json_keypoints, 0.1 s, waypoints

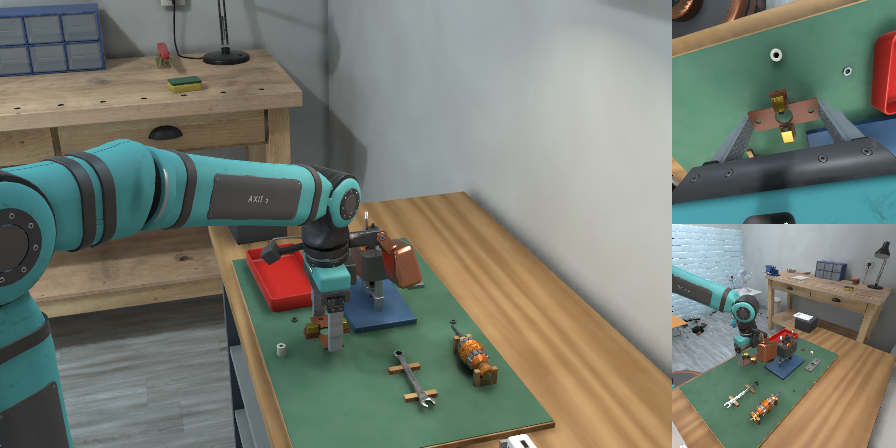R 449 327 57, 0 0 -100, -3 100 0, 91. Camera 218 -686 728, 21 88 -43, 97 -24 -1
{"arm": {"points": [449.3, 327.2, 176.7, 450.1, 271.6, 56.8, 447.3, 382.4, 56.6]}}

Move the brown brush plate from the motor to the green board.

{"arm": {"points": [446.8, 324.9, 149.4, 448.4, 274.3, 29.5, 445.2, 375.1, 29.3]}}
